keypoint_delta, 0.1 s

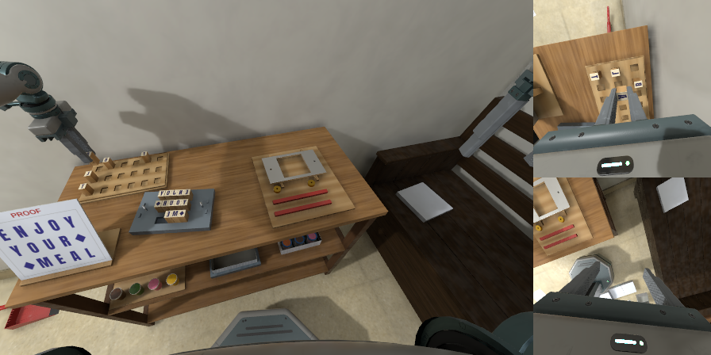R 450 262 285, 0 100 0, 97 0 -23, 102. L -604 468 497, -2 100 3, -22 -3 97, 23. Base. Camera 588, 0 76 65, 100 0 0

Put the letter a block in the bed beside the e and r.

R500500500 L565499450507500496500500511 B500500500
